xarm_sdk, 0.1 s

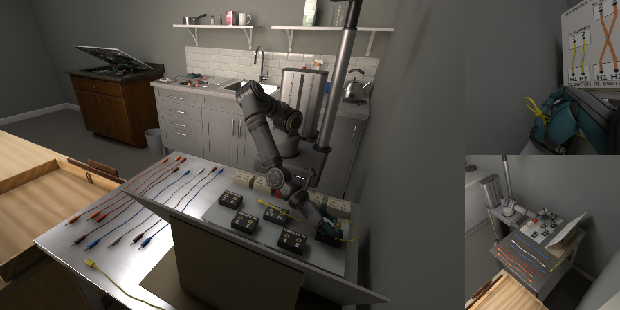R 494 284 149, -23 87 -42, 97 26 0, 2, tips 16 28 91, 17 48 91, 5 38 53. Base. Camera 1023 229 621, -78 -40 -49, -47 88 1
arm.set_servo_cartesian([494.0, 284.2, 148.7, -179.7, -64.9, 104.6])
arm.set_gripper_position(20)
arm.move_thumb(15.8, 28.4, 90.5)
arm.move_index(16.6, 47.9, 91.5)
arm.move_middle(5.5, 38.0, 52.6)
base.move(0.0, 0.0, 0.0)

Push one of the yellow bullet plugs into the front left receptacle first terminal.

arm.set_servo_cartesian([493.8, 282.5, 145.7, -180.0, -57.4, 104.9])
arm.set_gripper_position(0)
arm.move_thumb(16.8, 41.4, 84.0)
arm.move_index(18.6, 35.9, 83.0)
arm.move_middle(5.5, 37.8, 53.0)
base.move(0.0, 0.1, 0.0)
